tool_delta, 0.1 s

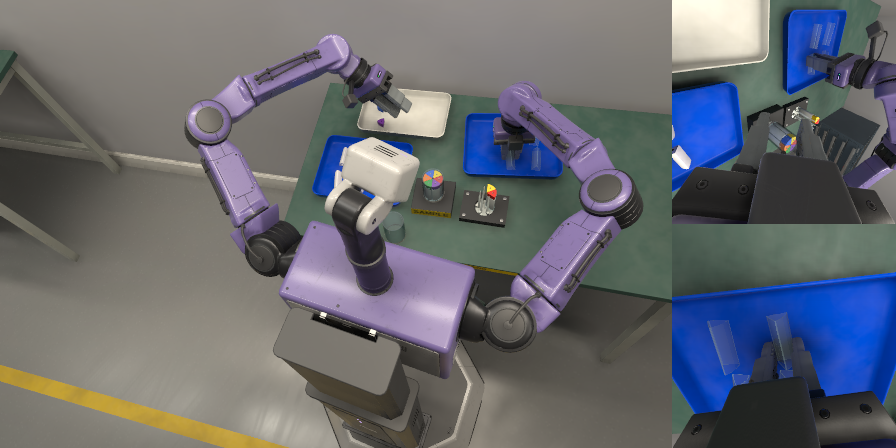R 234 1241 795, 0 100 0, -100 0 7, 21. L -33 1081 849, 65 71 -27, 65 -71 -27, 34. Base. Camera 1257, -16 88 45, 98 17 0

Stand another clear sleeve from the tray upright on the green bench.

R500501484500500500495 B500500500
